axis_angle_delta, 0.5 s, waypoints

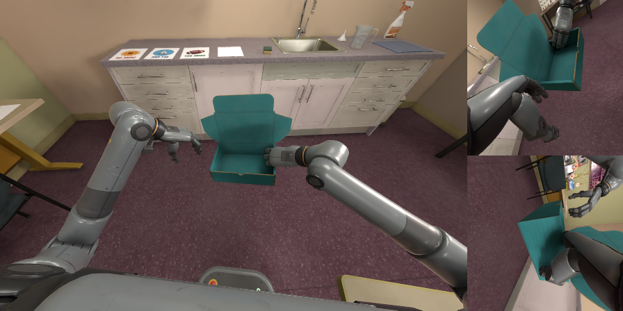R 534 -115 833, 64 2 -77, -3 100 1, 4, tips 16 39 122, 25 59 124, 6 60 124, -14 60 121. L 489 214 882, 1 0 -100, -63 77 -1, 64, tips 17 -7 123, 27 -87 125, 6 -87 125, -16 -87 121. Base. Head 6 49. Camera 128 8 1309, 66 6 -75, 10 -100 0

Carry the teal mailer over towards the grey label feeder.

right position: 0.0 0.0 0.0; rotation: -0.78 -0.62 0.05 0.2; gripper: 0.0; thumb: 0.4 2.4 -1.1; index: -0.1 -1.4 -0.6; middle: 0.0 -0.6 -0.3; ring: 0.0 -0.5 -0.2
left position: 0.0 0.0 0.0; rotation: 0.34 0.33 -0.88 0.5; gripper: 6.4; thumb: 0.0 -0.1 0.0; index: 0.0 0.0 0.0; middle: 0.0 0.0 0.0; ring: 0.0 0.0 0.0
base: 6.4 -0.3 -5.3
head: -0.1 0.0
